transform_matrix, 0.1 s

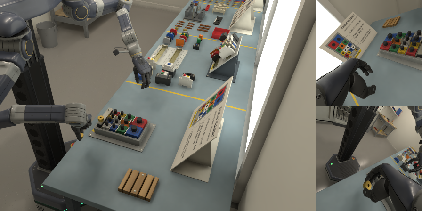R 341 -267 116, 0 -1 -100, -50 87 -1, 20, tips 15 28 124, 24 62 125, 6 64 125, -10 40 59, -21 39 54. L 447 152 131, 0 -1 -100, -86 50 0, 36, tips 14 -22 124, 24 -72 126, 6 -72 126, -10 -40 66, -21 -39 59. Base. Camera 877 -953 960, -22 74 -63, 95 32 5
right matrix: -0.869 -0.496 0.003 0.341 -0.496 0.869 -0.007 -0.267 0.001 -0.007 -1.000 0.116; gripper: 0.020; thumb: 0.015 0.028 0.124; index: 0.024 0.062 0.125; middle: 0.006 0.064 0.125; ring: -0.010 0.040 0.059; little: -0.021 0.039 0.054
left matrix: -0.504 -0.863 -0.003 0.447 -0.863 0.504 -0.009 0.152 0.009 -0.002 -1.000 0.131; gripper: 0.036; thumb: 0.014 -0.022 0.124; index: 0.024 -0.072 0.126; middle: 0.006 -0.072 0.126; ring: -0.010 -0.040 0.066; little: -0.021 -0.039 0.059
base: 0.000 0.000 0.000

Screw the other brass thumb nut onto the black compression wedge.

right matrix: -0.869 -0.495 0.003 0.344 -0.495 0.869 -0.004 -0.218 0.000 -0.005 -1.000 0.116; gripper: 0.005; thumb: 0.015 0.037 0.122; index: 0.023 0.057 0.124; middle: 0.006 0.059 0.124; ring: -0.010 0.041 0.057; little: -0.021 0.040 0.052
left matrix: -0.504 -0.863 -0.002 0.447 -0.863 0.504 -0.011 0.152 0.010 -0.003 -1.000 0.131; thumb: 0.015 -0.022 0.124
